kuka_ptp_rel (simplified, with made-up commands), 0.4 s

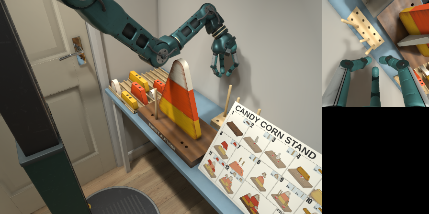R joints -9 37 76 -47 -94 -120, 602 -21 263, 4 -16 -99, -45 88 -16, 22, tips 0 -19 152, 17 10 152, -17 10 153. Torso joints 788. Base. Camera -55 -629 780, 39 67 -63, 86 -51 -2

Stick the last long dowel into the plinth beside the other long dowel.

PTP_REL {A1 3.43, A2 7.49, A3 -20.48, A4 0.74, A5 5.30, A6 9.72}
GRIP(21.8)
